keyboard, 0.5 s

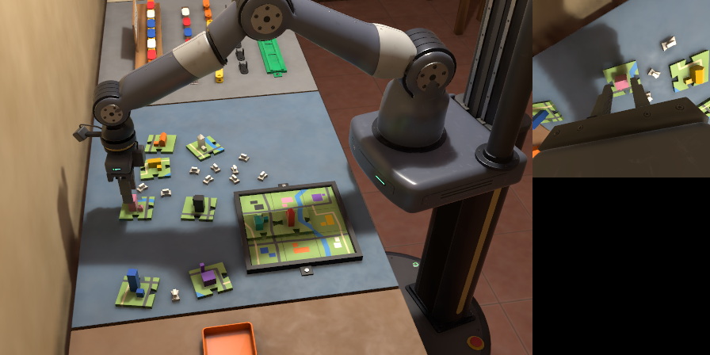R -300 860 978, 0 100 0, -3 0 100, 35. Base. Camera 1768, 0 64 76, 100 1 0

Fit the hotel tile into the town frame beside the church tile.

> d1 f31
